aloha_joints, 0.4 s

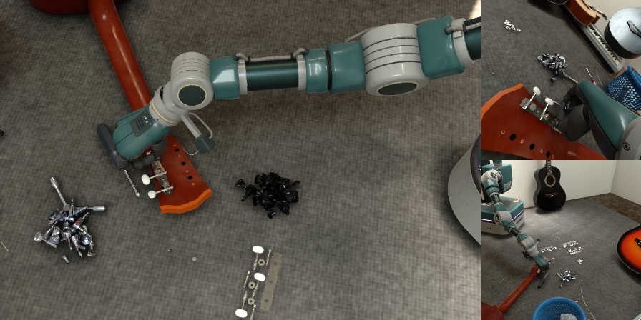R joints 37 33 13 38 32 -49 -27, 612 -539 40, -1 0 -100, 97 -22 0, 0, tips 17 39 106, 20 51 107, 7 44 68, -10 41 61, -21 40 55. Torso joints 9. Camera 823 -87 1004, -34 -33 -88, -80 60 8
[0.643, 0.568, 0.228, 0.663, 0.557, -0.860, -0.466, 0.00, 0.017, 0.039, 0.106, 0.020, 0.051, 0.107, 0.007, 0.044, 0.068, -0.010, 0.041, 0.061, -0.021, 0.040, 0.055, 0.009]

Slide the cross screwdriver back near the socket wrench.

[0.646, 0.567, 0.228, 0.654, 0.557, -0.855, -0.470, 0.00, 0.018, 0.041, 0.105, 0.020, 0.050, 0.107, 0.007, 0.044, 0.069, -0.010, 0.041, 0.062, -0.021, 0.040, 0.055, 0.009]
